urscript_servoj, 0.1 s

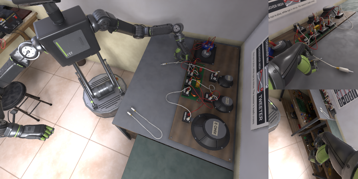R joints 30 72 -25 99 102 -71 -67, 446 -362 59, 21 -6 -98, 24 97 0, 11, tips 18 28 107, 18 65 107, 7 44 74, -10 40 66, -22 39 59. L joints -3 48 44 78 71 -78 -12, 387 602 15, 16 -37 -91, -95 -31 -4, 10, tips 18 -29 106, 18 -65 108, 6 -43 74, -10 -40 66, -21 -39 60. Torso joints 302. Base. Camera 823 75 807, -45 15 -88, 48 87 -9
servoj([0.5178, 1.2516, -0.4317, 1.7224, 1.7868, -1.2312, -1.1668]) # right
rq_move(226) # right
set_thumb([0.018, 0.028, 0.107]) # right
set_index([0.018, 0.065, 0.107]) # right
set_middle([0.007, 0.044, 0.074]) # right
set_ring([-0.010, 0.040, 0.066]) # right
set_little([-0.022, 0.039, 0.059]) # right
servoj([-0.0489, 0.8439, 0.7684, 1.3631, 1.2318, -1.3673, -0.2079]) # left
rq_move(228) # left
set_thumb([0.018, -0.029, 0.106]) # left
set_index([0.018, -0.065, 0.108]) # left
set_middle([0.006, -0.043, 0.074]) # left
set_ring([-0.010, -0.040, 0.066]) # left
set_little([-0.021, -0.039, 0.060]) # left
set_torso([0.302])
set_base([0.000, 0.000, 0.0000])

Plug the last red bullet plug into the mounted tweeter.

rq_move(225) # right
set_thumb([0.017, 0.028, 0.107]) # right
set_middle([0.007, 0.044, 0.073]) # right
set_little([-0.021, 0.039, 0.059]) # right
servoj([-0.0506, 0.8194, 0.7565, 1.3505, 1.2258, -1.3433, -0.2332]) # left
rq_move(227) # left
set_index([0.018, -0.066, 0.108]) # left
set_middle([0.007, -0.044, 0.074]) # left
set_base([0.000, 0.000, 0.0002])
